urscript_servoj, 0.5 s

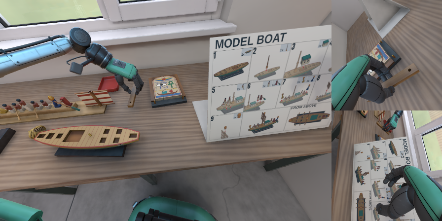R joints 73 114 -28 121 136 -69 -59, 421 -339 246, 33 -11 -94, 34 94 2, 49, tips 15 15 124, 24 78 125, 6 79 125, -10 41 66, -22 39 59. L joints 119 67 -100 97 124 -64 -60, 555 237 61, 5 0 -100, -16 99 -1, 16, tips 15 -31 124, 23 -61 125, 6 -61 125, -10 -41 58, -21 -41 52. Torso joints 107. Base. Camera 225 17 365, 61 16 -77, 18 -98 -6
servoj([1.2826, 1.9841, -0.4893, 2.1050, 2.3803, -1.1991, -1.0284]) # right
rq_move(126) # right
set_thumb([0.015, 0.015, 0.124]) # right
set_index([0.024, 0.078, 0.125]) # right
set_middle([0.006, 0.079, 0.125]) # right
set_ring([-0.010, 0.041, 0.066]) # right
set_little([-0.022, 0.039, 0.059]) # right
servoj([2.0732, 1.1655, -1.7529, 1.6851, 2.1634, -1.1179, -1.0430]) # left
rq_move(214) # left
set_thumb([0.015, -0.031, 0.124]) # left
set_index([0.023, -0.061, 0.125]) # left
set_middle([0.006, -0.061, 0.125]) # left
set_ring([-0.010, -0.041, 0.058]) # left
set_little([-0.021, -0.041, 0.052]) # left
set_torso([0.107])
set_base([0.000, 0.000, 0.0000])

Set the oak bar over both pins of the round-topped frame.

servoj([1.2807, 1.9829, -0.4918, 2.1053, 2.3786, -1.1969, -1.0292]) # right
set_little([-0.021, 0.040, 0.059]) # right
servoj([2.0634, 0.9877, -1.6941, 1.6502, 2.2306, -1.2912, -1.4349]) # left
rq_move(253) # left
set_thumb([0.016, -0.043, 0.121]) # left
set_index([0.023, -0.056, 0.124]) # left
set_middle([0.006, -0.056, 0.123]) # left
set_ring([-0.010, -0.043, 0.056]) # left
set_little([-0.021, -0.042, 0.051]) # left
set_base([0.000, 0.000, -0.0002])
